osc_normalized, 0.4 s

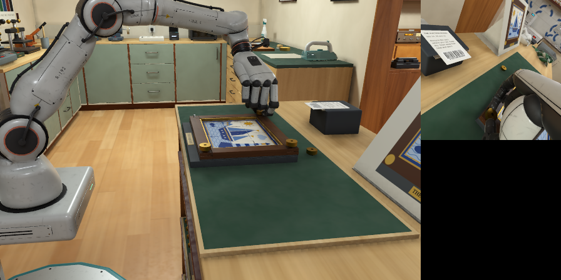R 712 129 44, 2 1 -100, 30 -95 0, 8, tips 21 46 154, 26 86 157, 9 64 89, -15 61 79, -31 59 72. Base. Camera 427 -855 346, 12 93 -36, 99 -13 1

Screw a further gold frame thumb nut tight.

[-0.006, 0.005, 0.002, 0.002, 0.012, -0.418, 1.00, 0.000, 0.000, 0.000, 0.000, 0.000, 0.000, 0.000, 0.000, 0.000, 0.000, 0.000, 0.000, 0.000, 0.000, 0.000, 0.000, 0.000, 0.000]
